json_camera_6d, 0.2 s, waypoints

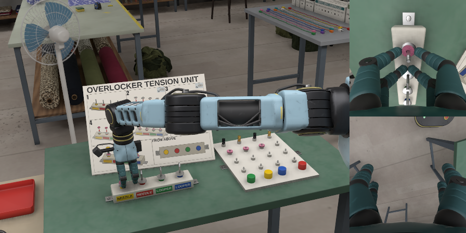R 854 -81 1221, 5 91 42, -100 4 5, 112, tips 19 -66 131, 19 66 131, -19 66 131, -19 -66 131. L -140 190 1292, 6 90 42, -26 -40 88, 19, tips 19 18 131, 19 -18 131, -19 -8 131, -19 8 131. Base. Camera 770, -5 -90 -42
{"right": {"position": [0.854, -0.081, 1.221], "rotation": [-0.027, 0.424, -0.905, -0.998, 0.038, 0.047], "gripper": 0.112, "thumb": [0.019, -0.066, 0.131], "index": [0.019, 0.066, 0.131], "middle": [-0.019, 0.066, 0.131], "ring": [-0.019, -0.066, 0.131]}, "left": {"position": [-0.140, 0.190, 1.292], "rotation": [-0.963, 0.161, -0.217, -0.264, -0.396, 0.879], "gripper": 0.019, "thumb": [0.019, 0.018, 0.131], "index": [0.019, -0.018, 0.131], "middle": [-0.019, -0.008, 0.131], "ring": [-0.019, 0.008, 0.131]}, "base": [0.000, 0.000, 0.000]}

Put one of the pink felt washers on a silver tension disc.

{"right": {"position": [0.855, -0.081, 1.222], "rotation": [-0.027, 0.424, -0.905, -0.998, 0.037, 0.047], "gripper": 0.112, "thumb": [0.019, -0.066, 0.131], "index": [0.019, 0.066, 0.131], "middle": [-0.019, 0.066, 0.131], "ring": [-0.019, -0.066, 0.131]}, "left": {"position": [-0.140, 0.189, 1.292], "rotation": [-0.963, 0.161, -0.217, -0.265, -0.396, 0.879], "gripper": 0.033, "thumb": [0.019, 0.026, 0.131], "index": [0.019, -0.023, 0.131], "middle": [-0.019, -0.021, 0.131], "ring": [-0.019, 0.021, 0.131]}, "base": [0.000, 0.000, 0.000]}
